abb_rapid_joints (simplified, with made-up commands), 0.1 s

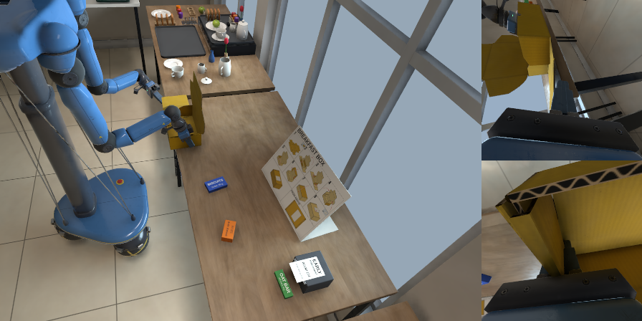R joints -15 2 104 -5 -85 15, 516 -122 804, 37 0 -93, 0 100 0, 13. L joints 47 -3 82 69 -100 -26, 416 273 792, 51 -80 -31, 0 36 -93, 0. Torso joints 658. Base. Camera 330 -1303 1971, 25 63 -73, 96 -28 9
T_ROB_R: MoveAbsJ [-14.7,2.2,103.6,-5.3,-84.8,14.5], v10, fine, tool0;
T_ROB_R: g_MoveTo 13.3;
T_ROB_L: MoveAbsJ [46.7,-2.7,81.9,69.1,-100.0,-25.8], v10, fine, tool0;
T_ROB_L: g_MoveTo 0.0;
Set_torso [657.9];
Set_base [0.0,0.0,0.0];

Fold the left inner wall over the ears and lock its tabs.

T_ROB_R: MoveAbsJ [-14.8,1.8,103.3,-5.5,-83.7,14.4], v30, fine, tool0;
T_ROB_R: g_MoveTo 4.1;
T_ROB_L: MoveAbsJ [44.0,-1.1,85.3,69.5,-101.5,-20.3], v200, fine, tool0;
